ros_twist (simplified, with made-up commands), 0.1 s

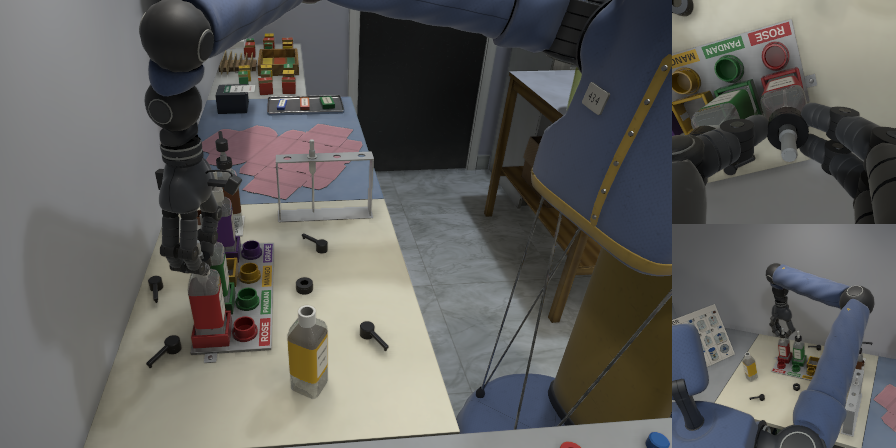R 885 -37 193, 0 2 -100, 48 88 1, 26, tips 0 -24 176, 15 24 177, -15 25 178. Base. Camera 848 684 710, -22 -80 -55, -96 26 0

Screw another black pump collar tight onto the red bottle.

twist: {linear: {x: -0.002, y: 0.012, z: 0.008}, angular: {x: -0.01, y: 0.00, z: -1.70}}
gripper: {position: 0.011}
thumb: {thumb_x: 0.000, thumb_y: 0.000, thumb_z: 0.000}
index: {index_x: 0.000, index_y: 0.000, index_z: 0.000}
middle: {middle_x: 0.000, middle_y: 0.000, middle_z: 0.000}
cmd_vel: {linear: {x: 0.000, y: 0.000}, angular: {z: 0.00}}
